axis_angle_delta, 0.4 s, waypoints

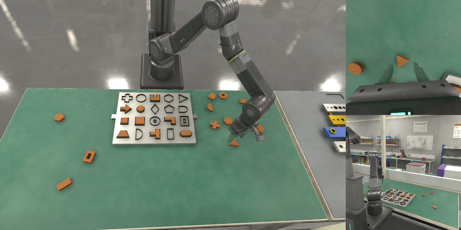R 558 325 62, 0 0 -100, 37 -93 0, 55. Base. Camera 1004 -47 853, -59 9 -80, 6 100 7

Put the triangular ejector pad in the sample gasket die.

position: 0.0 -0.1 -4.2
